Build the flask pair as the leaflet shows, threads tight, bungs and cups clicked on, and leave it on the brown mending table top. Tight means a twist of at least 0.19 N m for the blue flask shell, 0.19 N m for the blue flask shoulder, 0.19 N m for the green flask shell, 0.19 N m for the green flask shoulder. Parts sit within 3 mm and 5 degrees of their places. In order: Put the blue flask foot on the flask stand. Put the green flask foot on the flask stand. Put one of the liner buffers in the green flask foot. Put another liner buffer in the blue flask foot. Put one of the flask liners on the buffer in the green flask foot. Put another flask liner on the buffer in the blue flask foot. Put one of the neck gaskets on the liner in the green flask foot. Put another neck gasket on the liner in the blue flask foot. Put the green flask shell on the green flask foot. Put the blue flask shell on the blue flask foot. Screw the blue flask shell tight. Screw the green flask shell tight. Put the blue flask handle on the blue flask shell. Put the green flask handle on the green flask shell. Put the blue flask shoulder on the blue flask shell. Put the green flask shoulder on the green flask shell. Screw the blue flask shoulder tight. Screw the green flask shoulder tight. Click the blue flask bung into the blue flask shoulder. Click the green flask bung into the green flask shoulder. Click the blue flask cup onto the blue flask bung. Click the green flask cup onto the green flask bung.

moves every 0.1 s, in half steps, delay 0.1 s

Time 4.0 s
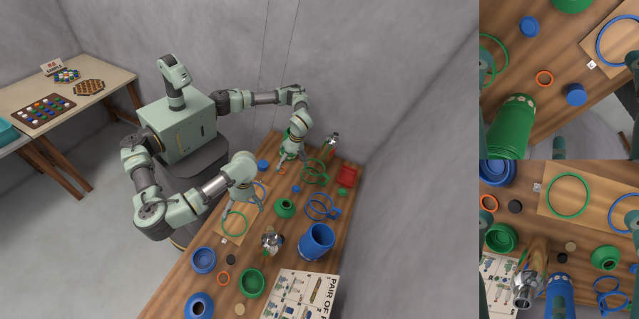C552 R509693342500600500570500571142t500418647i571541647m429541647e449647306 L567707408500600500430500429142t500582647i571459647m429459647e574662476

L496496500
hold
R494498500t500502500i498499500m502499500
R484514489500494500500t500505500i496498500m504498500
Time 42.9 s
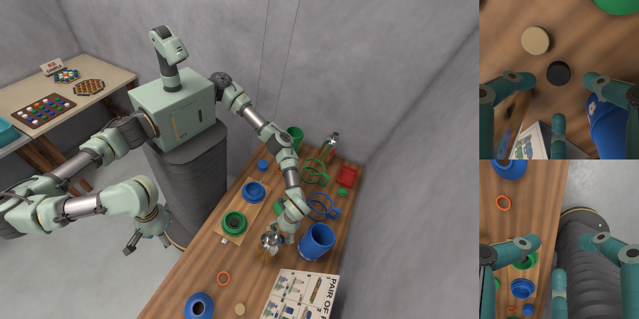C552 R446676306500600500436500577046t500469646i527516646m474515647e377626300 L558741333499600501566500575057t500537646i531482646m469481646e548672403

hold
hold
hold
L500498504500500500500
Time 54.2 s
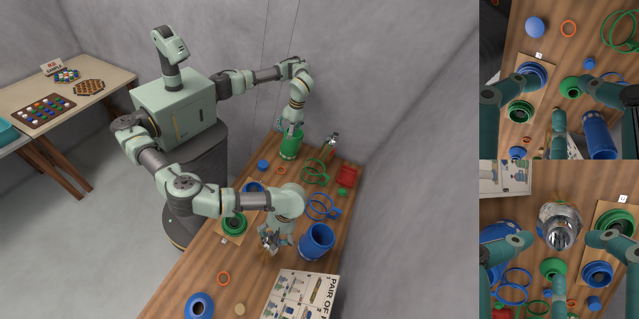C552 R539694315500600500439500579062t500461646i534520646m467519647e468633317 L562676424500600499593501537046t500531647i527484647m473485647e569636492

hold
hold
hold
R496498498
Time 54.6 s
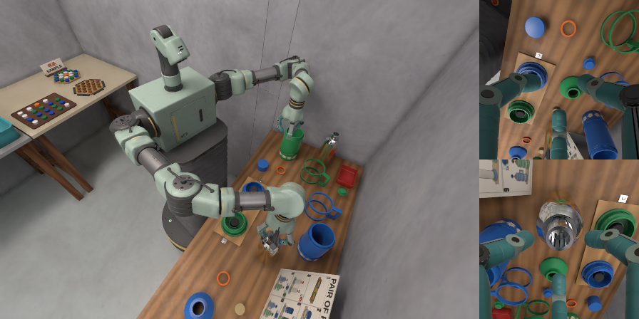C552 R539694315500600500439500579062t500461646i534520646m467519647e468633317 L562676424500600499593501537046t500531647i527484647m473485647e569636492

R494498496 L494496498
R492498496 L494496498
hold
hold
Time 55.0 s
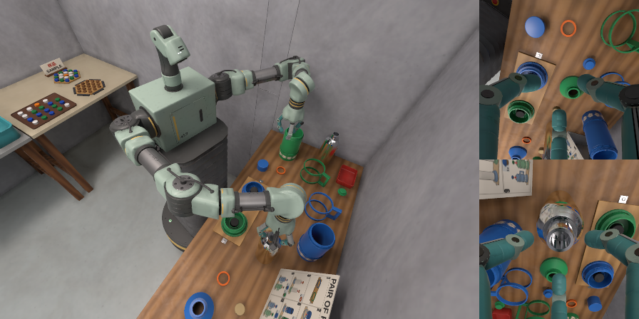C552 R539694315500600500439500579062t500461646i534520646m467519647e468633317 L562676424500600499593500537046t500531647i527484647m473485647e569636491

hold
R496524502
R496548502
R494568502
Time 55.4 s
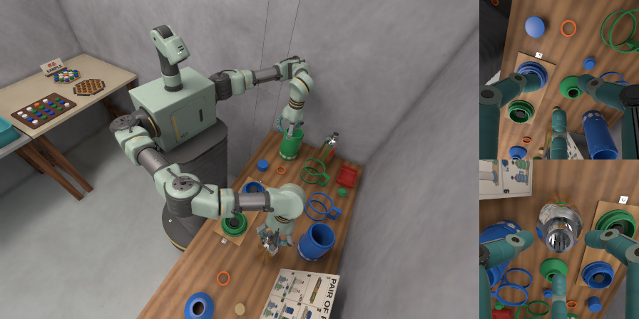C552 R539696315500600500439500579062t500461646i534520646m467519647e468633317 L562676424500600499593500537046t500531647i527484647m473485647e569636491

R494564502
R496544502
R496522502
hold
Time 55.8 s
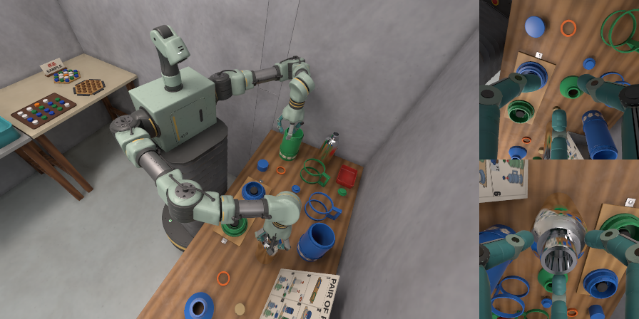C552 R539706315500600500439500579062t500461646i534520646m467519647e468640316 L562676424500600499593501537046t500531647i527484647m473485647e569636491

hold
hold
Rt500503500i497498500m504498500
Rt500511500i490494500m510494500
Rm510494500
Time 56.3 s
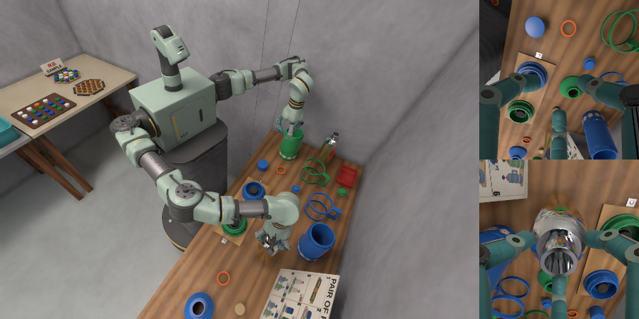C552 R539706315500600500439500579058t500463646i533519646m468518647e468640316 L562676424500600499593500537046t500531647i527484647m473485647e569636491

Rt500511500i490494500m511494500
Rt500510500i491495500m505497500
Rt500504500i496498500m500500499
Rt500503499i495497498m507496497
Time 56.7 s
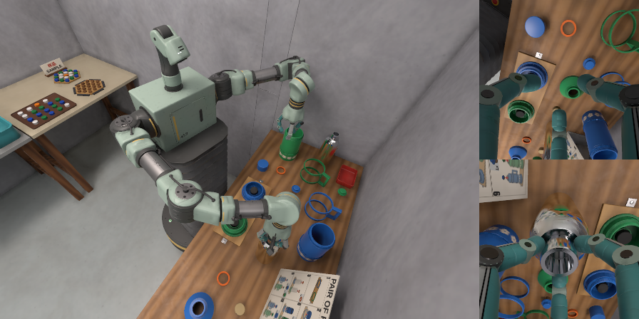C552 R539706315500600500439500579037t500474647i523513647m477514647e468640316 L562676424500600499593501537046t500531647i527484647m473485647e569636491

Rt500510495i486491493m518489492
Rt500515493i482489490m522487489
Rm520489490
R496492502
R490468508t500514494i482491491
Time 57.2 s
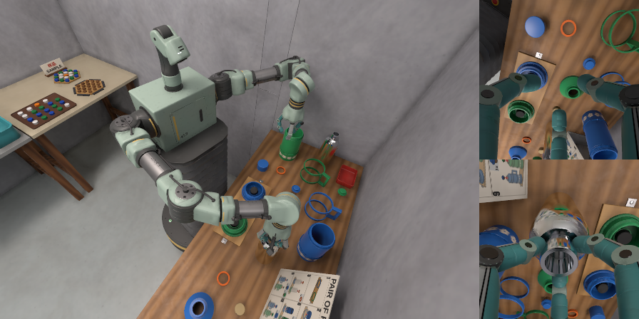C552 R539706315500600500439500579034t500475646i522512646m479513646e468640316 L562676424500600499593501537046t500531647i527484647m473485647e569636491

R479440519m518488491
R456416540t500516493i479490489m521487489
R433406563t500518492i476488487m523485487
R416410580t500520490i474487485m526484484
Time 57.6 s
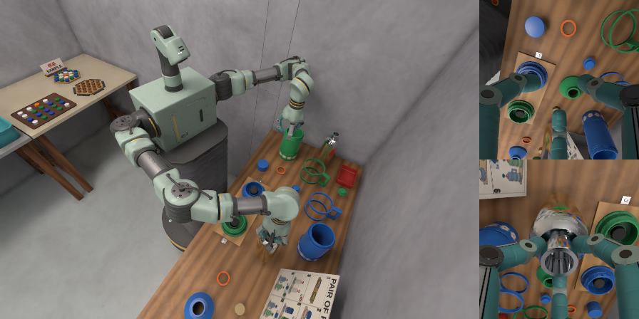C552 R537700317500600500439500579034t500475646i522512646m479513646e465636314 L562676424500600499593501537046t500531647i527484647m473485647e569636491

R408418588
R403440594502502502500m525484485
R399462597t500519491
R397488599
